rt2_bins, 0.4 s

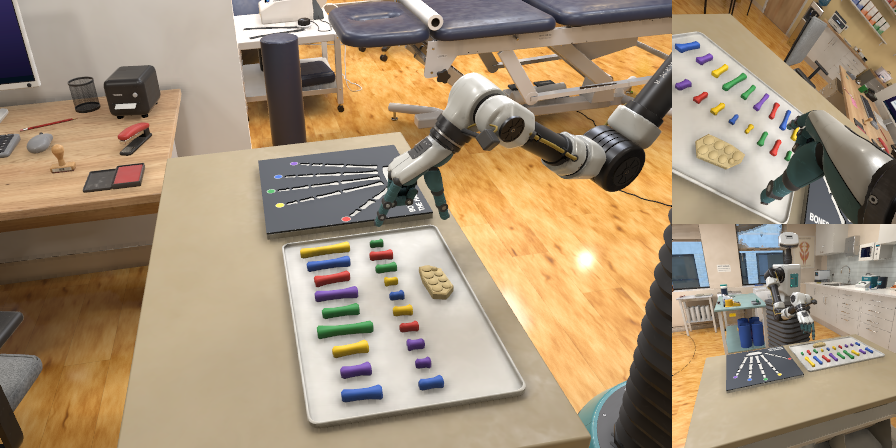R 581 -315 896, 5 0 -100, 95 -31 4, 72, tips 15 -12 123, 15 105 124, 6 44 75, -10 40 66, -21 39 60. Base. Camera 1114 456 1458, -38 -76 -52, -88 48 -6

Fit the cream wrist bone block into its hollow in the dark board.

0 135 166 134 127 134 136 63 128 128 128 128 128 128 128 128 128 128 128 128 128 128 128 128 128 128
